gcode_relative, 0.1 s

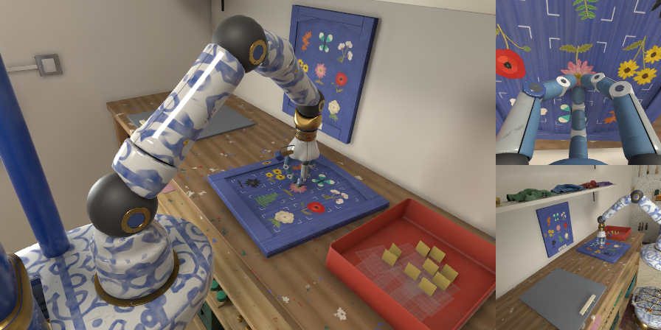R 579 82 44, 2 2 -100, 53 85 3, 7, tips 0 -12 147, 10 6 147, -10 6 147. Base. Camera -29 -462 593, 51 68 -53, 81 -59 3

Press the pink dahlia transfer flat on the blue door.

G91 G1 X3.0 Y2.9 Z-0.5 A0.1 B-1.1 C3.9 S7.2
